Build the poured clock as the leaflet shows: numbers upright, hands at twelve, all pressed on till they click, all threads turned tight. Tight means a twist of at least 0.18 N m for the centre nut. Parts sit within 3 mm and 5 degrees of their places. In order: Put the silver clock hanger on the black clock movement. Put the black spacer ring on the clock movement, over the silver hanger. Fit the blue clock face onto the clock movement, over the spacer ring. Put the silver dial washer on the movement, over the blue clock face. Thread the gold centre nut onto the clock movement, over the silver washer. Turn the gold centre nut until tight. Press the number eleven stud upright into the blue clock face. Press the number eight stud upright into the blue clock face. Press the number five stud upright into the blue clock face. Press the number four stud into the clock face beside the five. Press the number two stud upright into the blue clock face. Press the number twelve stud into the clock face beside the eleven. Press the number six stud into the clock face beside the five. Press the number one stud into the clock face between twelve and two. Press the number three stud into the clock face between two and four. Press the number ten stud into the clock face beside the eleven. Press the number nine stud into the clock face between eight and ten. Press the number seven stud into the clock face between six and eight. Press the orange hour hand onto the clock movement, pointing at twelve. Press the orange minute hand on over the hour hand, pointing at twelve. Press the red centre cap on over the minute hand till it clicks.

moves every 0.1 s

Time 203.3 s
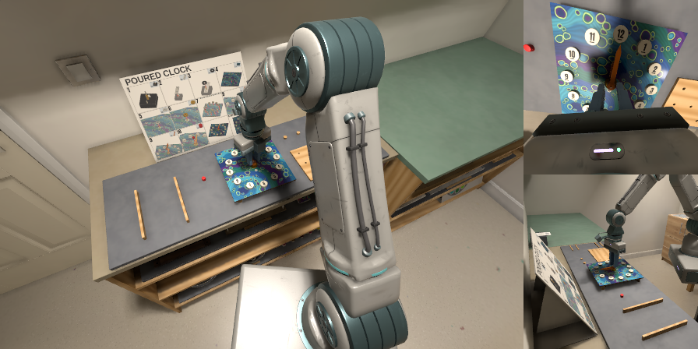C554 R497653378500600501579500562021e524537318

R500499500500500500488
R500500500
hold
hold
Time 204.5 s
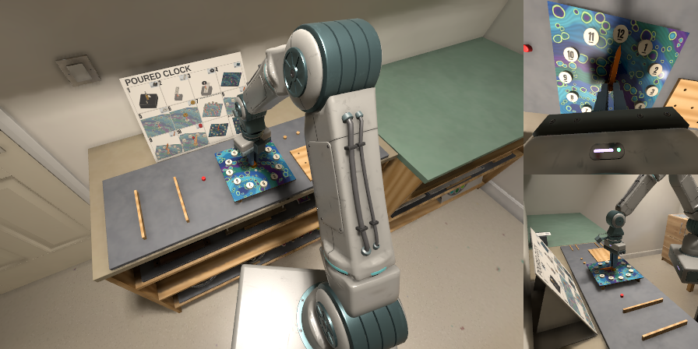C554 R497654379500600501579500562009e524538319

R500491500500500500513
R500484500
R500485500
R500492500
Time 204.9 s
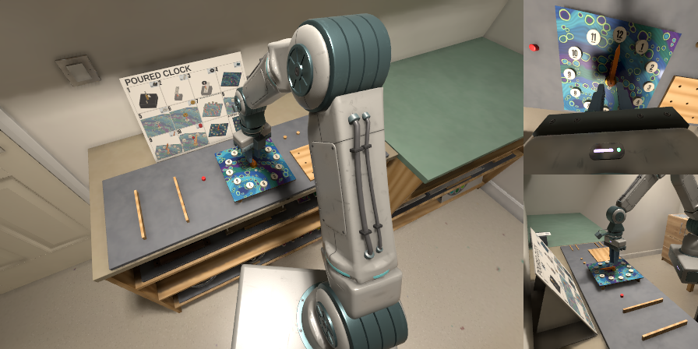C554 R497649378500600501579500562022e525536317

hold
hold
hold
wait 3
R489500497500502500500
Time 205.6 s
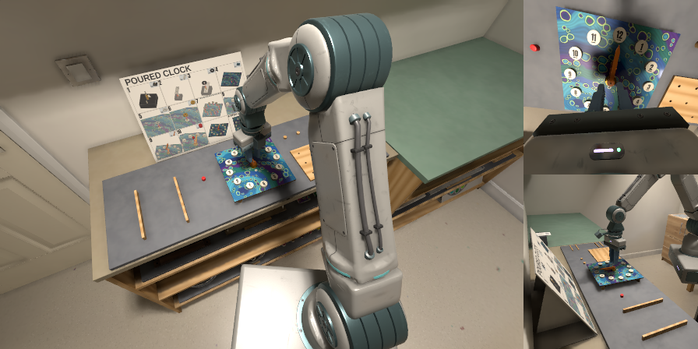C554 R497649378500600501579500562022e525535316

R475499495500504500503
R461499492500506499500
R455499490500507499500
R451499489499507500500
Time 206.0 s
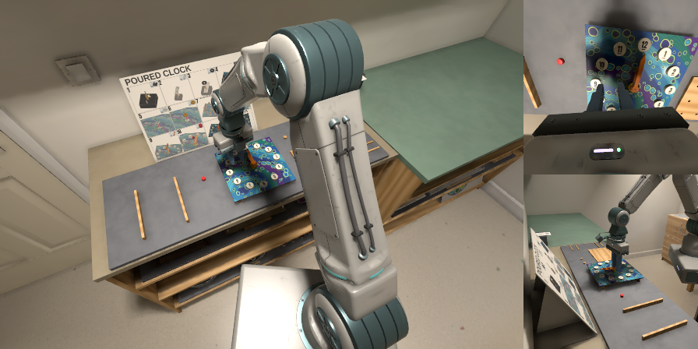C554 R480649375500600501584499554025e518537316

R450499489499508500500
R451499489500508500500
R452500489500508500500
R457508490500507500500
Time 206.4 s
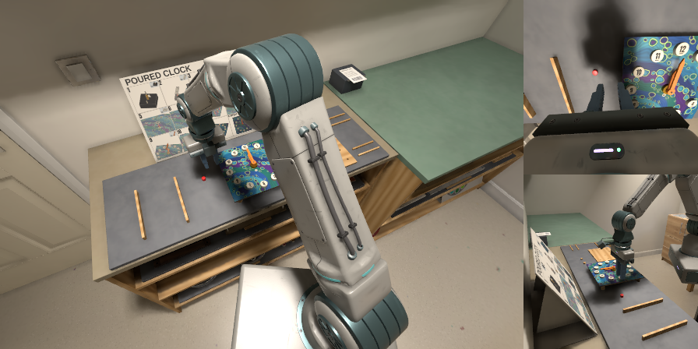C554 R463648371500600500589500546025e507541315

R465518493500505500500
R480524496500503500500
R493523498
R500515499
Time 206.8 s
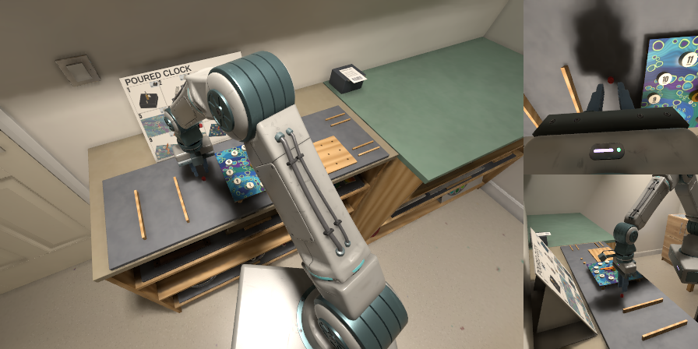C554 R453656369501600500591499541025e499547316

hold
hold
hold
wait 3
R500510501
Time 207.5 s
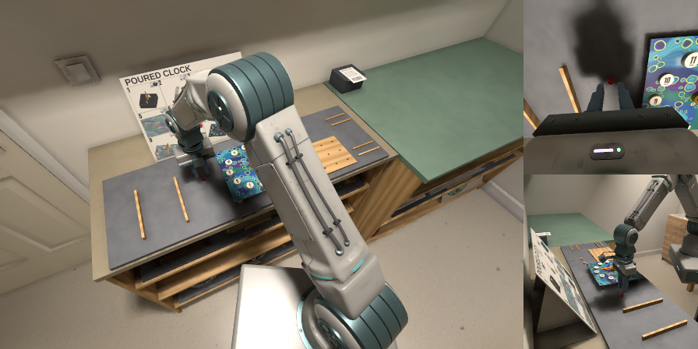C554 R453658369501600500591500541025e499547317

R500520501500500501500
R500521500
R501514500
hold
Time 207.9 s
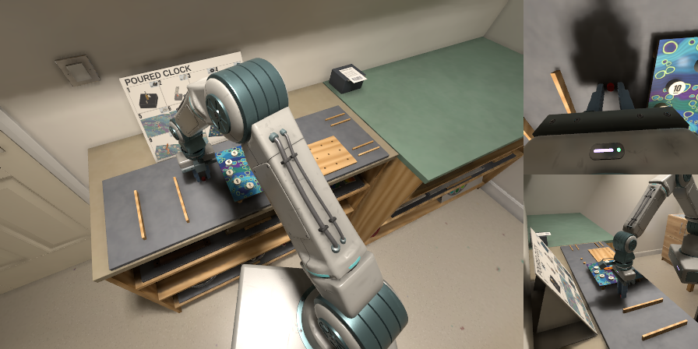C554 R453665369500600500591500541025e497551319

R500502500
hold
R500500500500500500483
hold
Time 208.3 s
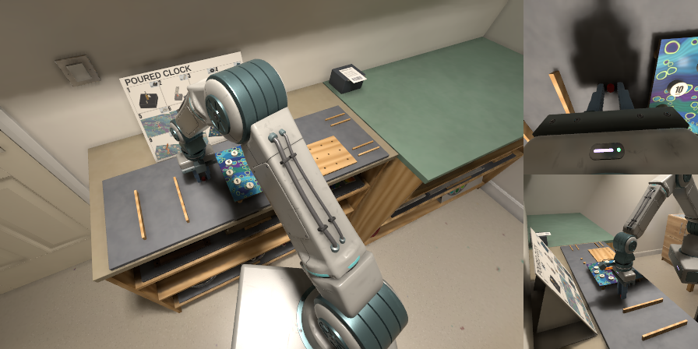C554 R453666370500600500591500541024e497551320

hold
hold
hold
hold
R500488500
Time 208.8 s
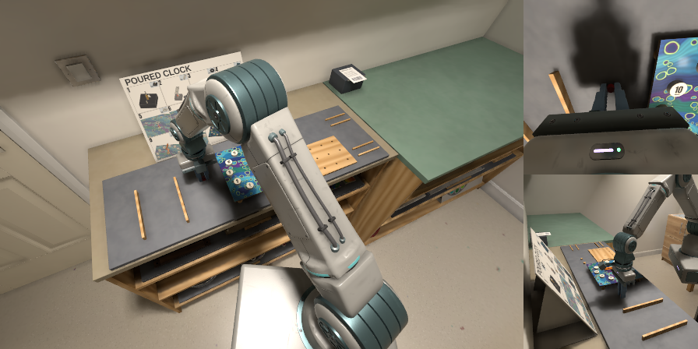C554 R453665370500600500591500541013e497551320

R500475500
R501461500
R505457501
R519465504
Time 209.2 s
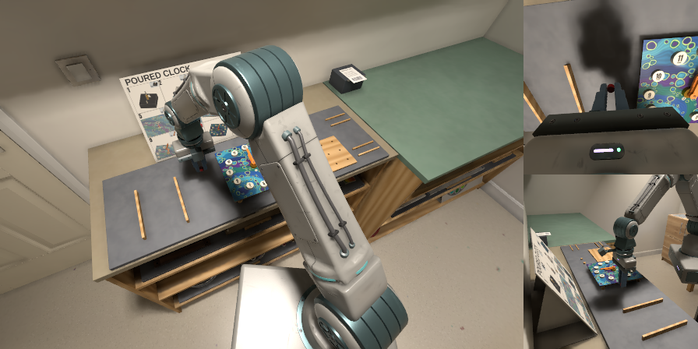C554 R454650370499600500591500541013e501544315

R535480507
R546492510
R548497511
R549499510
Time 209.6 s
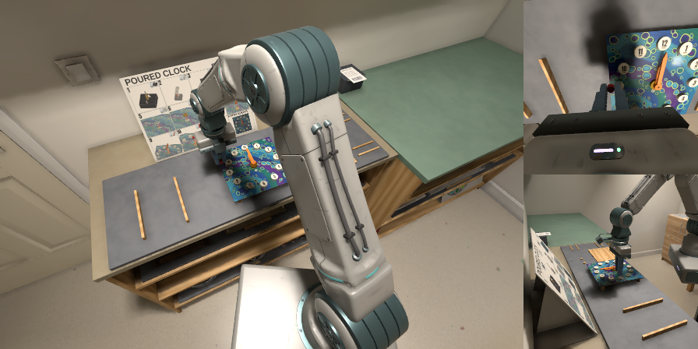C554 R473647374499600500591500541013e511538314

R548500510
R545500509
R540500509
R533500507
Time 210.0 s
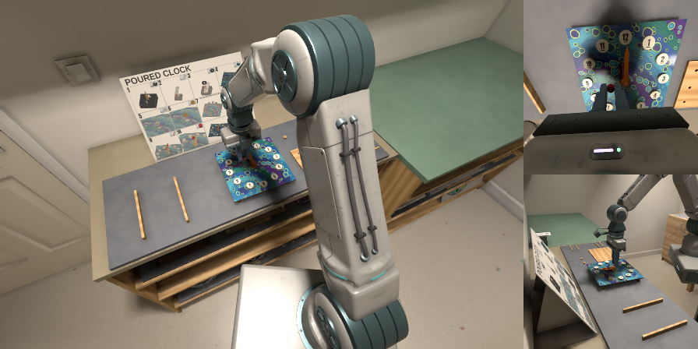C554 R489647377500600500591500541013e520536315

R525499505
R516499503
R510500502
hold
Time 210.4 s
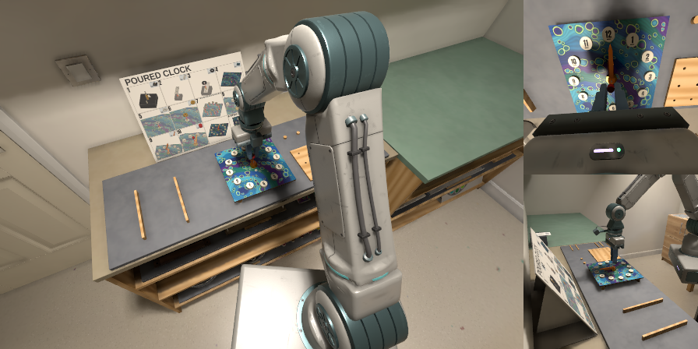C554 R496647378500600500591500541013e523535315

hold
R500500500
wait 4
R500504500
R500508500501500500500
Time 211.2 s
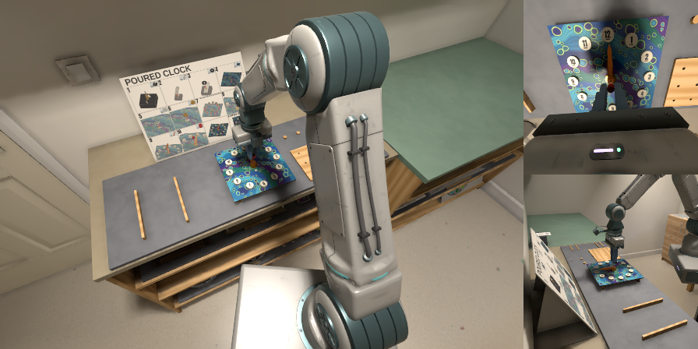C554 R497647379500600500591500541013e524535315

R500511500
R500511500
R501509500
R501508500
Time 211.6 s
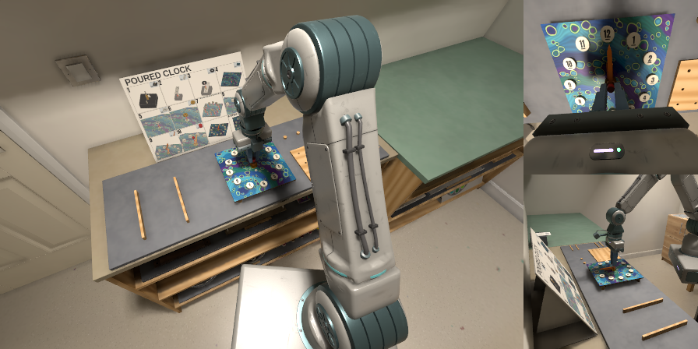C554 R497651379500600501591500541013e523536317

R500508500
R500508500
R500507500
R500509500
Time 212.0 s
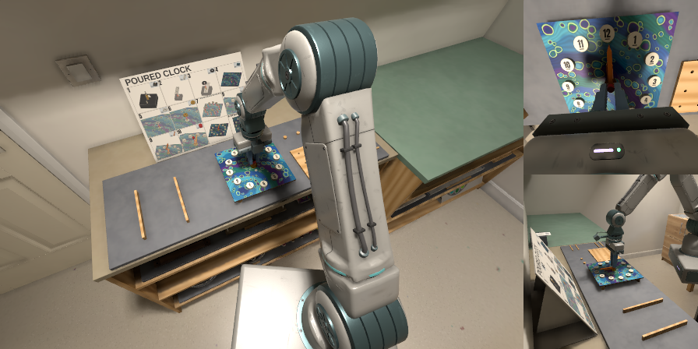C554 R497653379500600501591500541013e522537318

hold
R500508500
R500503500
R500497500
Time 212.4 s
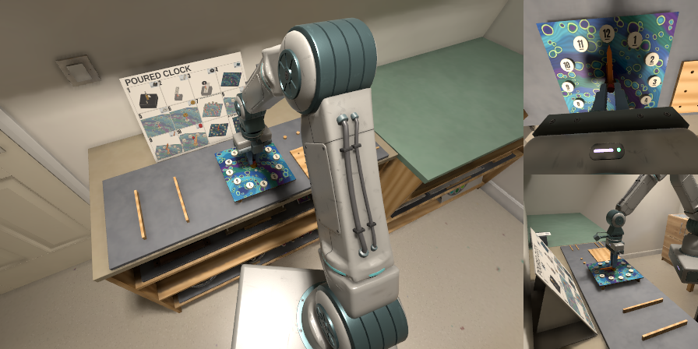C554 R497654379500600501591500541013e522537319

R500496500
hold
hold
hold
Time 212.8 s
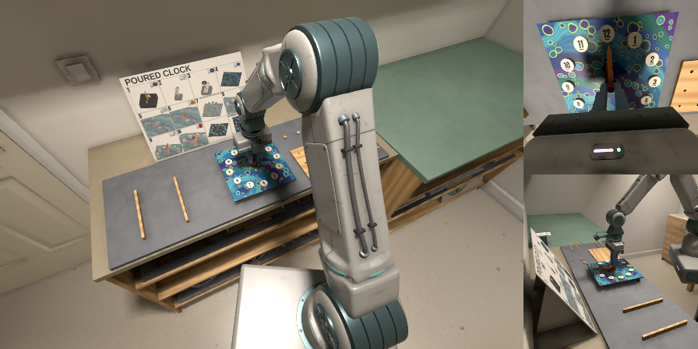C554 R497653378500600501591500541013e522537318

hold
hold
R500500500
R500501500500500500510
R501501500500500500508
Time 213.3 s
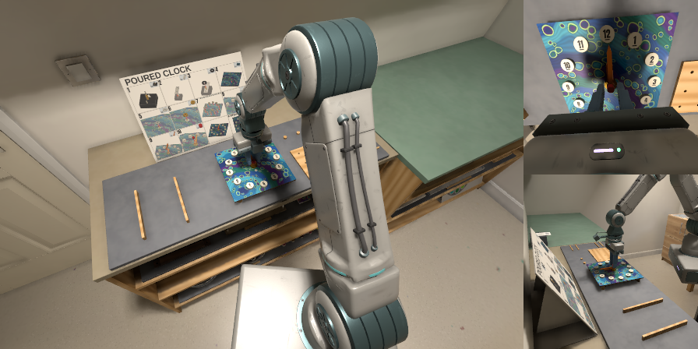C554 R497653379500600501591500541023e522537318

hold
hold
R500498500
R500487500
